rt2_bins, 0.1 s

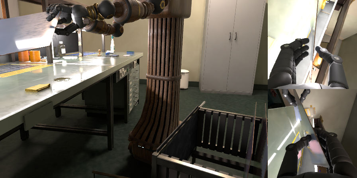R 771 -141 1149, 95 31 -1, 3 -5 100, 0, tips 0 -10 144, 23 3 146, 0 4 145, -23 4 145. L 895 31 1090, 85 -45 -27, 33 7 94, 18, tips 0 18 144, 23 -18 146, 0 -18 146, -23 -18 146. Camera 1411 790 1045, -79 -56 -24, -58 81 1

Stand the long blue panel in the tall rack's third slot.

0 128 128 128 128 128 128 255 128 128 128 128 128 128 128 128 128 128 128 128 128 128 128 128 128 128 231 128 123 126 128 130 127 128 130 127 128 130 127
